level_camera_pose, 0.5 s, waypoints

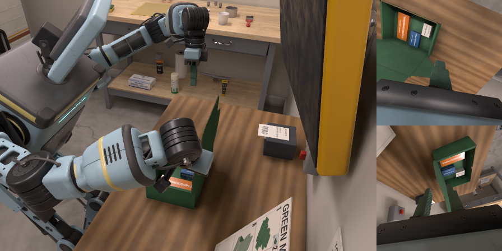R 23 556 571, 13 84 53, -93 -9 37, 32. L 32 526 957, 1 99 -17, 17 16 97, 0. Base. Camera 803, 2 60 80, 100 -3 0
R506639393513584553407491537032 L508632489501599483517516597000 B500500500

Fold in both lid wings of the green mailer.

R508639394511582556404494527032 L513617462508586450496550586000 B500501499
